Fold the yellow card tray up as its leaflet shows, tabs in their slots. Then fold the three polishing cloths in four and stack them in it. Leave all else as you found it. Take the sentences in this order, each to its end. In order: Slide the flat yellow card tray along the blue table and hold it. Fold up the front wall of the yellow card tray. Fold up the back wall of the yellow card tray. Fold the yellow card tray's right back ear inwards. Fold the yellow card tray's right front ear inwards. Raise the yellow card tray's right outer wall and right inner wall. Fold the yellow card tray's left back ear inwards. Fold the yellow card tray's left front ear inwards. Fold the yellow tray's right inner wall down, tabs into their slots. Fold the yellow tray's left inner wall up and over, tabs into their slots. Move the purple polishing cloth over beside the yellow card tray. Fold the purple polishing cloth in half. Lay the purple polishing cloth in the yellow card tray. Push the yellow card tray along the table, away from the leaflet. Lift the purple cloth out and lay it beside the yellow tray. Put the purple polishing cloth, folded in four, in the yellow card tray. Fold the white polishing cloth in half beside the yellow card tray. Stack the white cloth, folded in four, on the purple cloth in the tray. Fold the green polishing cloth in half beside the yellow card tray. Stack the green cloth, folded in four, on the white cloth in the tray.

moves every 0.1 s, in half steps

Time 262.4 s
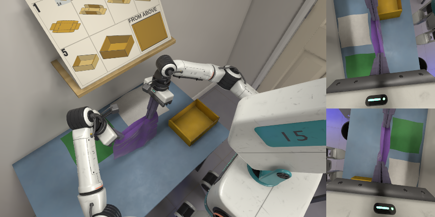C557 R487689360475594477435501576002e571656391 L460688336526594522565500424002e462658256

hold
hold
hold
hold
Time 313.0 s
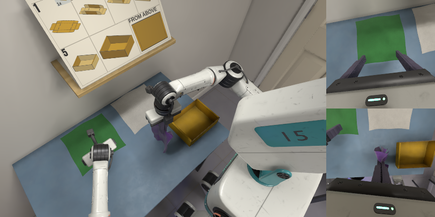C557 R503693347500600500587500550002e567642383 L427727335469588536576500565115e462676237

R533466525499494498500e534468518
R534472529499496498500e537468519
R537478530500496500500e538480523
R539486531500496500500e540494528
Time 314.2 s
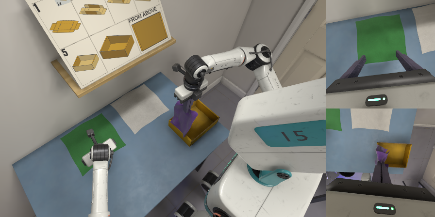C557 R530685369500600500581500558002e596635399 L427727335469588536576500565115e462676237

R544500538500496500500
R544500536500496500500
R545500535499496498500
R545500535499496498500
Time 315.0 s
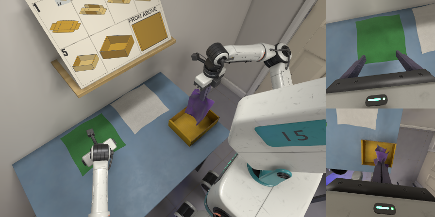C557 R550685385500600500578500563002e619638405 L427727335469588536576500565115e462676237

R540500533
R538500532499496498500
R533500527
R528500525500498500500
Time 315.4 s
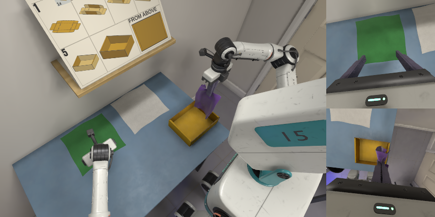C557 R558686392500600500576500565002e628641405 L427727335469588536576500565115e462676237

R524500520
R516500511502498499500
hold
hold
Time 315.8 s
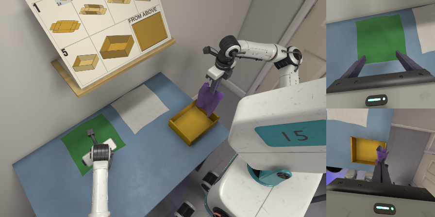C557 R562686394500600500575500566002e632642405 L427727335469588536576500565115e462676237

hold
hold
hold
hold
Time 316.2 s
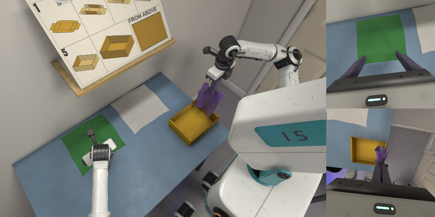C557 R562686394501600500575499566002e632642405 L427727335469588536576500565115e462676237

hold
hold
hold
hold
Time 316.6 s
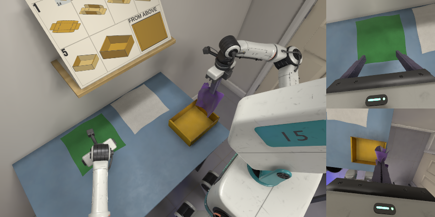C557 R562686394500600500575499566002e632642405 L427727335469588536576500565115e462676237

E499500
E484500
E457500
E430500
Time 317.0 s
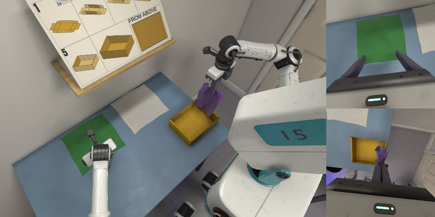C557 R562686394500600500575499566002e632642405 L427727335469588536576500565115e462676237

E418500
E428500
hold
hold
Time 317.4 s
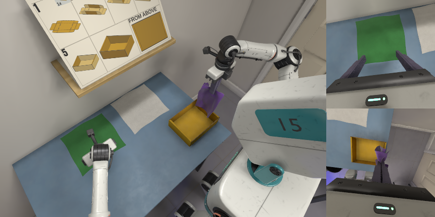C557 R562686394500600500575499566002e632642405 L427727335469588536576500565115e462676237

hold
hold
hold
hold
hold
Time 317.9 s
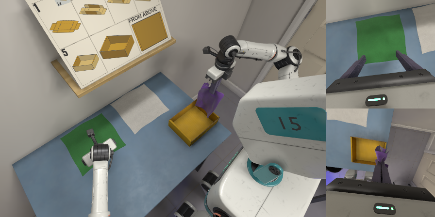C557 R562686394500600500575499566002e632642405 L427727335469588536576500565115e462676237

R503508500
R504518499499500501500
R507524498
R507526498
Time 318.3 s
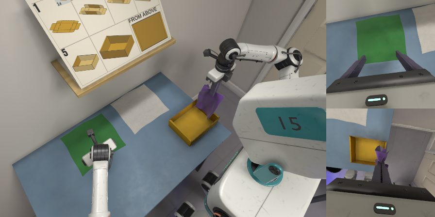C557 R563690394500600500575500566002e633644406 L427727335469588536576500565115e462676237

R507530496
R506532494
R500534492
R493532490
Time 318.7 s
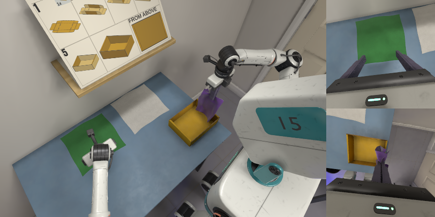C557 R563697392500600500575500566002e635647406 L427727335469588536576500565115e462676237

R486530486
R483528483
R481526482
R478526482e480500503
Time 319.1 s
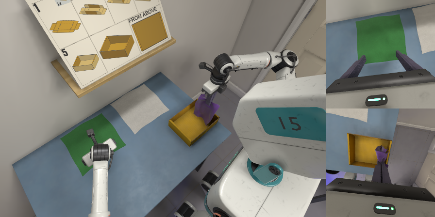C557 R559703389500600500575500566002e632648407 L427727335469588536576500565115e462676237

R478524482e479496502
R478522482
R477522481
R478524479
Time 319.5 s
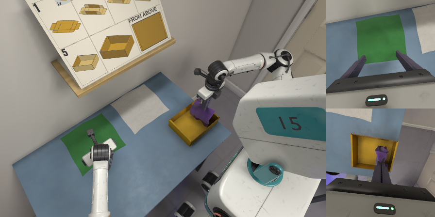C557 R554708385500600500575500566002e626648407 L427727335469588536576500565115e462676237

R478524479
R477524481
R477524481
R477524481
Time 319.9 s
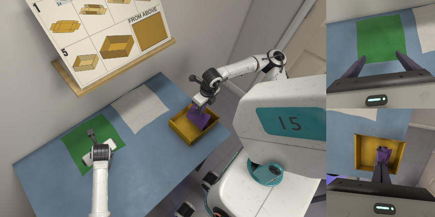C557 R549714380500600500575500566002e620649408 L427727335469588536576500565115e462676237

R478524482
R481526482
R483526483
R483528486
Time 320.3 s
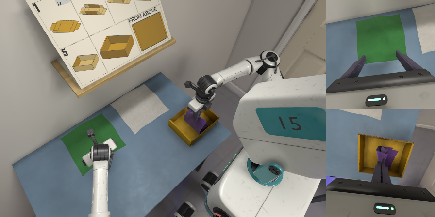C557 R545719377500600500575500566002e614651408 L427727335469588536576500565115e462676237

R484526488499500501500
R487522490
R490518490
R491516492
